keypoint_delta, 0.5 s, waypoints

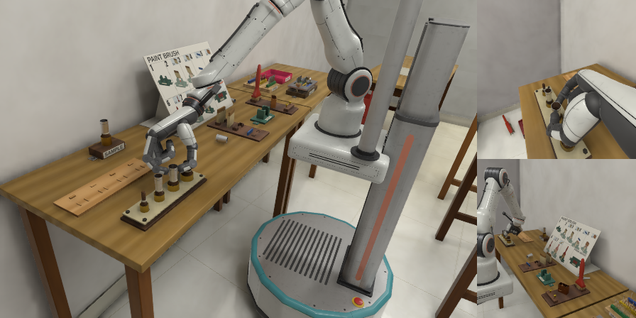R -137 471 725, 19 80 -57, -94 -3 -35, 11, tips 25 43 154, 25 86 156, 9 64 88, -15 60 80, -31 59 72. Base. Camera 535, 4 49 87, 100 -8 0

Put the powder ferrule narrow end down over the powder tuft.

R483467535521509526505506505t499492501i499511500m500497514r500498508l501498507 B500500500
